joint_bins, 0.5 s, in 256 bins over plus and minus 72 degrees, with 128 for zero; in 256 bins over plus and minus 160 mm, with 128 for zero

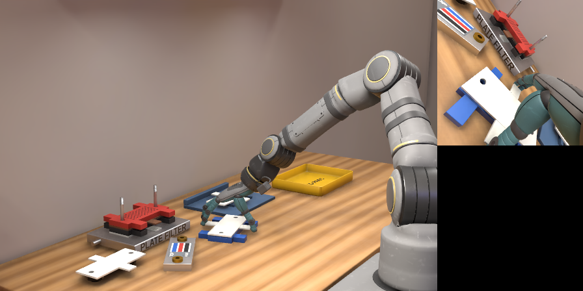R joints 57 41 44 105 -1 14 -46, 539 -101 812, 3 0 -100, 95 31 3, 81, tips 13 -21 98, 17 100 98, 3 99 100. Torso joints 476. Base. Camera -313 1111 1337, 57 -79 -22, -81 -59 0

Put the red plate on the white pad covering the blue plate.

129 127 129 128 128 129 128 255 127 126 126 128 131 126 128 131 126 128 128 128 128
